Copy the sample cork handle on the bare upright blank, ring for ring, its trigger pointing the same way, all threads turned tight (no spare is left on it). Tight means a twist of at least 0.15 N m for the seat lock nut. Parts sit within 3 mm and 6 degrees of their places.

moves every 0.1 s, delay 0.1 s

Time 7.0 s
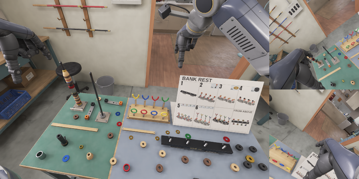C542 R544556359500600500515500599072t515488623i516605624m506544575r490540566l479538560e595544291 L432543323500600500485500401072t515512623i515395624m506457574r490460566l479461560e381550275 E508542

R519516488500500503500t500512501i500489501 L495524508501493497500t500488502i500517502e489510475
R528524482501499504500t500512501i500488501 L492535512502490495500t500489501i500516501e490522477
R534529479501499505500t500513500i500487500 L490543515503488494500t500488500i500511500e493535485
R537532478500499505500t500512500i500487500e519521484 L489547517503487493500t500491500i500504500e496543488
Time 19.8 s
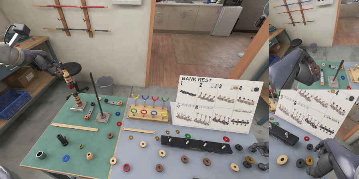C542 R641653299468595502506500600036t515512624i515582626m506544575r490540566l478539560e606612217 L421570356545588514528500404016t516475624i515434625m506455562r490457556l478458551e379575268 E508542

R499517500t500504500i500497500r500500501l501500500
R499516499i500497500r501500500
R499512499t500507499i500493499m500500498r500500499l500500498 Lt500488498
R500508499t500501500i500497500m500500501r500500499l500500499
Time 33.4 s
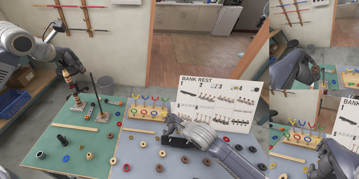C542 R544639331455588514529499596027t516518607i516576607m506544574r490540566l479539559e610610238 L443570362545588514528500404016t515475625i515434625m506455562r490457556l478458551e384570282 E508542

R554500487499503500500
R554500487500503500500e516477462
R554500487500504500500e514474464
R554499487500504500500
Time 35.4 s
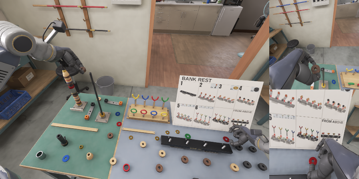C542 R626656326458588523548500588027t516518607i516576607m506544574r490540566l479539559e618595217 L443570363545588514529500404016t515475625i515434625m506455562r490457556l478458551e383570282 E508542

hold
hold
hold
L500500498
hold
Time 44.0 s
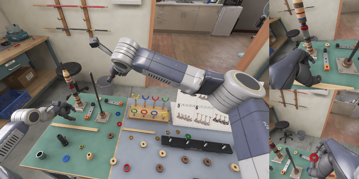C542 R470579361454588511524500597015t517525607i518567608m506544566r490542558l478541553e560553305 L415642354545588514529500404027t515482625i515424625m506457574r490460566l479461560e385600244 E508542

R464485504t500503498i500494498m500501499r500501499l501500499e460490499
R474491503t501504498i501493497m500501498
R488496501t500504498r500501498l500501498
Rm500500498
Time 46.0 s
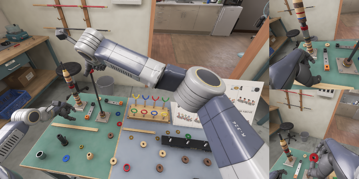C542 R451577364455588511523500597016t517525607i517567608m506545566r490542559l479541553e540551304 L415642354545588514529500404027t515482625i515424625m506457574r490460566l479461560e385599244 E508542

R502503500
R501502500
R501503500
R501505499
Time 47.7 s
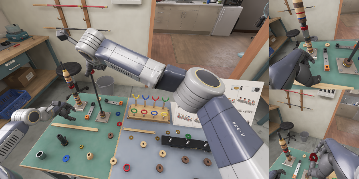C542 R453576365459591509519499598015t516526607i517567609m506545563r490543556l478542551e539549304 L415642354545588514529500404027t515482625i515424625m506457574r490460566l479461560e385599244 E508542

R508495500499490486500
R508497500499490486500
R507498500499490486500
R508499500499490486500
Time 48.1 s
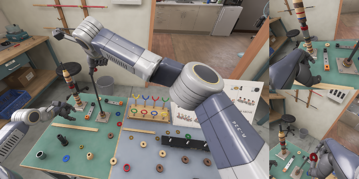C542 R457575365481598502501499600015t516526607i517567609m506545563r490543556l478542551e534546302 L415642354545588514529500404027t515482625i515424625m506457574r490460566l479461560e385600244 E508542

R507499499499490488500
R505499499500494493500
R502499499500498497500
hold
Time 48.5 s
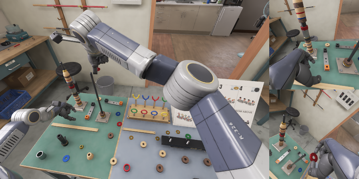C542 R459575366493600499492500600015t516526607i517567609m506545563r490543556l478542551e531544301 L415642354545588514529500404027t515482625i515424625m506457574r490460566l479461560e386600244 E508542

R501499498
R500499497
R495500496
R488501495
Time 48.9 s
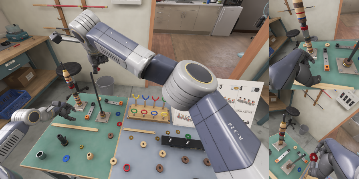C542 R459575365493600499492500600015t516526607i517567609m506545563r490543556l478542551e530544300 L415642354545588514528500404027t515482625i515424625m506457574r490460566l479461560e385600244 E508542

R484501494
R484501494
R490502496
R497503499
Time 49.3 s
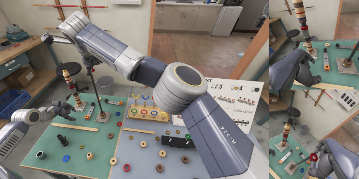C542 R452576364493600499492501600015t516526607i517567609m506545563r490543556l478542551e523545297 L415642354545588514529500404027t515482625i515424625m506457574r490460566l479461560e386600244 E508542

R502504500
R503504500
R503504501
R503503501
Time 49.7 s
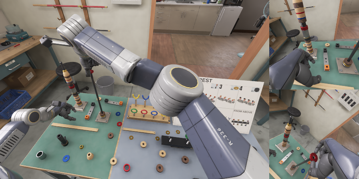C542 R451578364493600499492500600015t516526607i517567609m506545563r490543556l478542551e523546298 L415642354545588514528500404027t515482625i515424625m506457574r490460566l479461560e385600244 E508542

R503503500
R502503499
R502506499
R501509499t501505498i501492496
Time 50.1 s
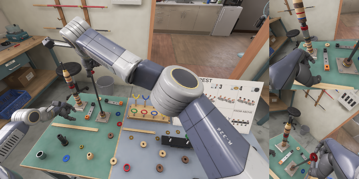C542 R452579365493600499492500600015t516526606i517568609m506545563r490543556l478542551e524547299 L415642354545588514529500404027t515482625i515424625m506457574r490460566l479461560e386600245 E508542

hold
hold
hold
hold
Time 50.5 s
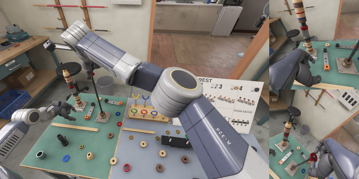C542 R452581365493600499492500600016t517525607i517567608m506545563r490543556l478542551e524548299 L415642354545588514528500404027t515482625i515424625m506457574r490460566l479461560e385600244 E508542

R501502499500500506500
R502504499499500512500e524506511
R502505499499500514500
R502504499499500514500
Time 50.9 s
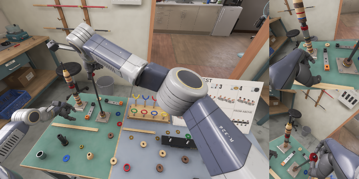C542 R452582365482598499492500600016t517525607i517567608m506545563r490543556l478542551e533550302 L415642354545588514529500404027t515482625i515424625m506457574r490460566l479461560e386600244 E508542

R501504499499500514500
R501504499499500514500
R500505499498500515500
R500506499498500514500
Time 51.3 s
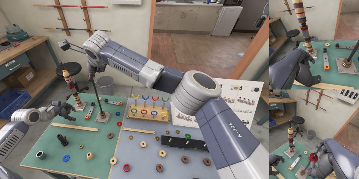C542 R451584365462593498492499600016t517525607i517567608m506545563r490543556l478542551e543556305 L415642354545588514528500404027t515482625i515424625m506457574r490460566l479461560e385600244 E508542

R500514499499500508500
R499524499e506514500
R499536499e503515500
R500545499
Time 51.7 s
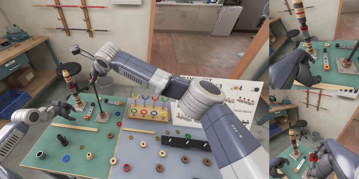C542 R450592365453588496492500600016t517525607i517567608m506545563r490543556l478542551e547563306 L415642354545588514528500404027t515482625i515424625m506457574r490460566l479461560e385600244 E508542

R500550499
R500550499
R500550499e499524496
R500551499e498522495
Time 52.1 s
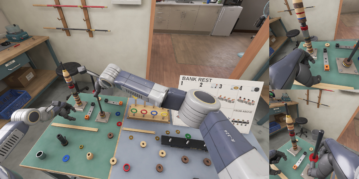C542 R450616365453588496492500600016t517525607i517567607m506545563r490543556l478542551e547574305 L415642354545588514529500404027t515482625i515424625m506457574r490460566l479461560e385600244 E508542

R500550499e495523494
R500550499e493523493
R499550499e491522492
R499548499e489521491
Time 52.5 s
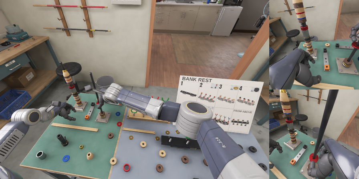C542 R451636365453588496492500600016t517525607i517567607m506545563r490543556l478542551e545584302 L415642354545588514529500404027t515482625i515424625m506457574r490460566l479461560e385600244 E508542

R500540499e489517492
R500531499
R500518499
R500508499
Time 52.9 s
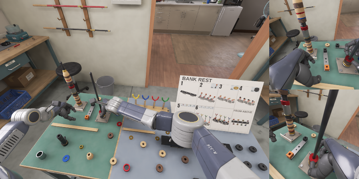C542 R451653365453588496492500600016t517525607i517567607m506545563r490543556l478542551e542590299 L415642354545588514529500404027t515482625i515424625m506457574r490460566l479461560e385600244 E508542

hold
R499501499
R499501499500500500500
hold
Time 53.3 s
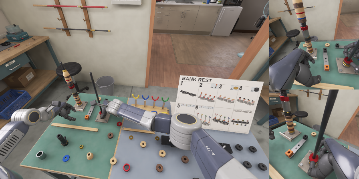C542 R450653365453588496492500600016t517525607i517567607m506545563r490543556l478542551e541591299 L415642355545588514528500404027t515482625i515424625m506457574r490460566l479461560e385600245 E508542

Rt500506498i501493499m500501499
Rt500504501i500497505m500501500
Rt501496511i498511515m500499503r500499501
Rt499479517i496529517m500498507r500499502l501499502
R500503499t499469516i499537510m500500507r500499505l501499503
Rt499471507m500500506r500498508l500499504
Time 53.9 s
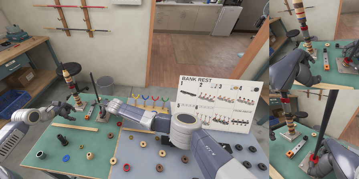C542 R450654365453588496492500600036t517514621i514587625m506543568r490542558l479541552e541591299 L415642355545588514529500404027t515482625i515424625m506457574r490460566l479461560e385600245 E508542

Rt499482499m500500506l500499503
Rt499491498i500502499m500499504l501497504
Ri500502499r500500502l501498503
hold
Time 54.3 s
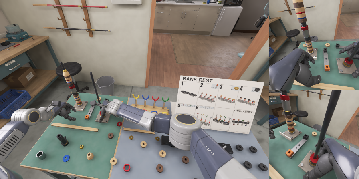C542 R450654365453588496492500600069t515489623i515603625m506543574r490540565l479539557e541591299 L415642354545588514529500404027t515482625i515424625m506457574r490460566l479461560e385600244 E508542

Rl500500501
R503498499t500504501i500496500l500501502 L502498500t500504500i500496500
R512496498t500511501i500489500 L508490503500499501500t500505500i500494500
R523494496t500513501 L515480508499499502500i500495500
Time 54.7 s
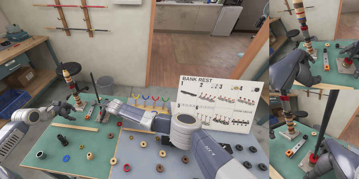C542 R453653365453588496492500600062t515493624i515596627m506543574r490541566l479539559e544591299 L416640355545588514529500404031t515485625i515421625m506457574r490460566l479461560e385599245 E508542

R531492485500504500500t500513500i500494499 L522471513499498503500
R533491471500508500500t500512500i500492499e542507498 L528464518499497503500
R525492459500510500500t500511500i500495500e534510494 L528462522499497503500
R514494451500511500500t500506500i500495500e522515490 L527463525499498504500
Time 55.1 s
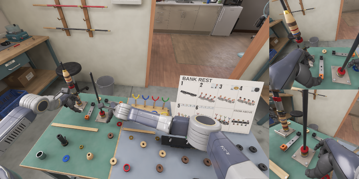C542 R465650351453588503504499600039t515510624i515585625m506543574r490541566l479539560e561594297 L428624364539591513533500406034t515487625i515419625m506457574r490460566l479461560e382593259 E508542

R508496449500510500500t499500500i500499500e513517489 L524466530499497504500
R507499452499508500500t500503500i500494500m500500499r500500499l500500499e508516490 L521470535499497504500
R506505464499505500500t500502500i500497500m500501500r500499500l500500499e505513492 L517477541498497503500e514474550
R504509476t500504500i500497500m500500499e502509493 L512485545498497503500e518477549
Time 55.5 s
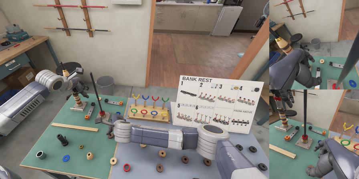C542 R467649336453588507515500599035t515512624i515581625m506543574r490540565l479539559e565601293 L435614378535593512536499407034t515487625i515419625m506457574r490460566l479461560e386581281 E508542

R502508487t500501500i500501500m500500501r500500501l500500501 L505496548499497504500e523484543
L501508547500497504500e526493537
Rt500499500 L499523539500497504500e526502530
L499536529499497504500e524509522
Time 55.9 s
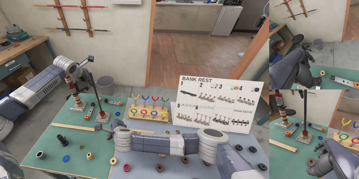C542 R468652332453588507515500599035t515513624i515581625m506543575r490540567l479539560e566603292 L437619400528595512541499409034t515487625i515419625m506456574r490460566l479461560e397577297 E508542

L499545516499497504500e519515513
L500550505500498504500e514519506
L500552500500498504500e513521503
L501549498499498503500e514520503
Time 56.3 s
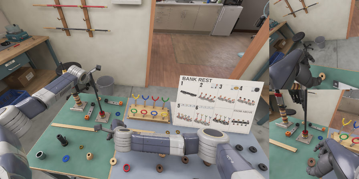C542 R468652332454588507515500599035t515512624i515581625m506543575r490540567l479539560e566603292 L436641403523597511544499410034t515487625i515419625m506456574r490460566l479461560e404584301 E508542

L500539498500498502500e511516502
L500527498
L500513498
hold
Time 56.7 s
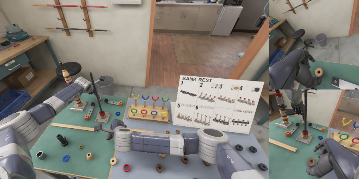C542 R468652332454588507515500599035t515512624i515581625m506543575r490540567l479539560e566603292 L436651403522597511545500411034t515487625i515419625m506456574r490460566l479461560e407590301 E508542

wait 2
L501499499
hold
R501500500
hold
R501499499
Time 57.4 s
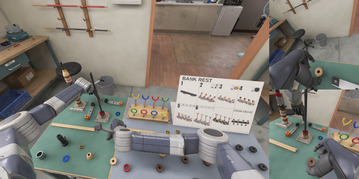C542 R468652332454588507515500599035t515512624i515581625m506543575r490540567l479539560e566603292 L436651403522597511545500411034t515487625i515419625m506456574r490460566l479461560e407590301 E508542

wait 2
R501509498t500505500i500495500 L501509498t500494500i500505500
R501519498 L501519498
R501520498t500505500i500495500 L501520498t500494500i500505500
R501515499t500504500i500495500e499503497 L501514499t500496500i500505500
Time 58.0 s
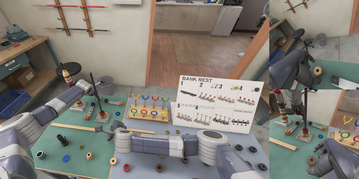C542 R468657332454588507515500599029t515516624i515577625m506543575r490540567l479539560e565605290 L436657403522597511545500411028t515483625i515423625m506456574r490460566l479461560e409593301 E508542

R501508499t500504500i500495500 L501507499t500496500i500505500
Rt500504500i500495500 L501502498t500496500i500505500
Rt500504500i500495500 Lt500496500i500505500
Rt500504500i500495500 Lt500495500i500505500
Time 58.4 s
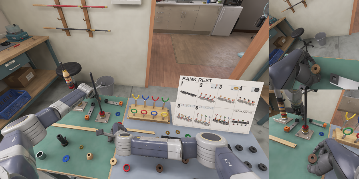C542 R468660332453588507514500599022t515521625i516571625m506543575r490540567l479539560e565606290 L436660403522597511545500411020t515477625i515429625m506457574r490460566l479461560e410594301 E508542

Rt500505500i500495500 Lt500495500i500505500
Rt499505500i499495500 Lt500495500i500505500
Rt499505500i499495500 Lt500497499i500503499l500500499
R501497500t499503499i500497499m500500499r500500499 L501497499t500493498i501507498m500500498r500500498l500499498
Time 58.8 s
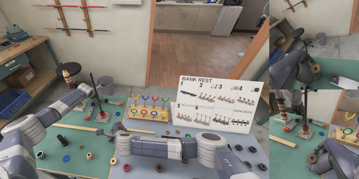C542 R468660332453588507515500599017t516523625i515567626m506543575r490540567l479539560e565606290 L436660403522597511545500411016t515475625i515432626m506456574r490460566l479461560e410594301 E508542

R502487500t500507498i501493498m500500498r500500498l500500498 L501487499500501500500t501489497i502511497m500500497r500500497l501500497
R502473500t501510497i502490497m500500497r500500497l501500497 L501474498500502500500t501488497m500500497l501499497
R503458503t501507499i501494499m500500497r500500497e505483512 L501461496500504500500i501512497m500500497r500500497e487483500
R505449506t501505499i501496499m500500497r500500497l501500497e506476515 L501452494500506500500m500500497r500500497l501500498e484479499
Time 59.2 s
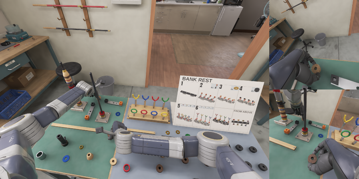C542 R468649333453588507515500599016t515524624i515566625m506544572r490540564l479539557e566602292 L436650402522597511542500409014t515474624i516432625m506456571r490460563l479460556e406589300 E508542

R508447511i500495499m500500497r500500497e508475514 L501449491500507500500m500500497l500500498e484479496
R510448514t500506499i500494498m500500497r500500497l500500498e508475512 L502449488499507500500m500500497r500500497l500500498e485480495
R512449516t500505499i500495499m500500497l500501498e508474511 L502450486499507500500e486480495
R512449517m500500497r499501498e508473510 L502450485500508500500m500500497r500499497l500499498e486479494
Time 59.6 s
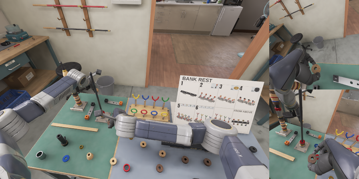C542 R472629338453588507515500599016t515524624i515566625m506544569r491540561l479539555e570590297 L437630399523597508534500406014t515474624i515433625m507456567r490460560l479460554e398580297 E508542

R512449518e507473509 L502450482500508500500e487480493
R512449517e505473508 L503451479500507500500m500500497l500499498e488480492
R512449517r500501500e504473506 L503453477500507500500m500499498r499499498l500499498e487480491
R513449517e502472506 L503454475499507500500
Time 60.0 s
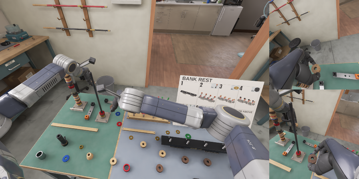C542 R477607346454588507515500599016t515524624i515567625m507544566r490541559l479540554e573578301 L437609391523597506523501403014t515474624i515433625m507456564r490459557l478459552e392571293 E508542

R513449517e502473505 L504455473499508500500
R512449517e501474504 L504456472500508499500m500499499r500498499
R511450517e497472504 L504457470500507499500
R508452516e493473504 L504458469499507500500
